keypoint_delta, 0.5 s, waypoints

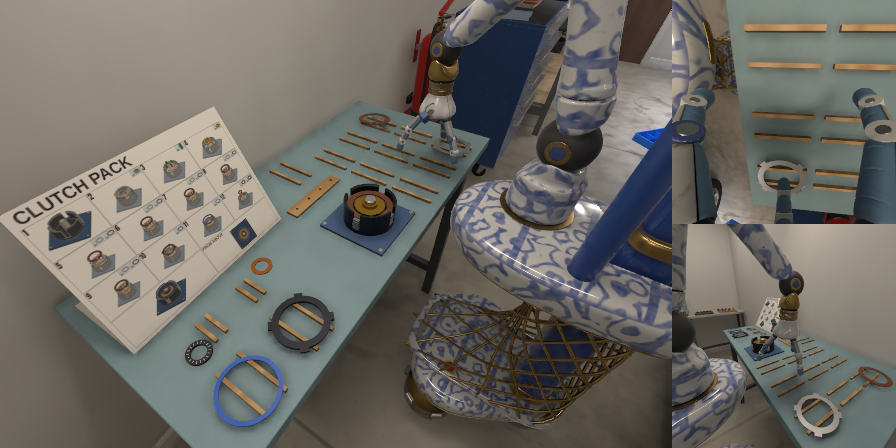R 266 515 848, 4 100 -9, -44 10 89, 142, tips 0 -88 143, 76 44 144, -76 44 144. Base. Camera 604, 0 69 72, 100 0 0

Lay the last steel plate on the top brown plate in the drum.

R613541598454499484541500512t500499499i500500500m500500500
